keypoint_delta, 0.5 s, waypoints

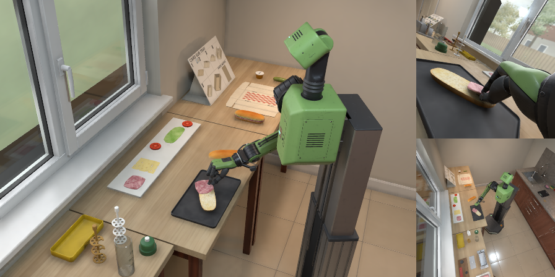R 40 1235 1534, -47 86 -21, -86 -50 -13, 0, tips 15 37 125, 17 52 126, 6 44 69, -10 41 61. Base. Camera 1281, 1 55 84, 100 -2 0

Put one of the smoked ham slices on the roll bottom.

R502500501505502499497497498t500505498i501495499m500500500r500500500 B500500500
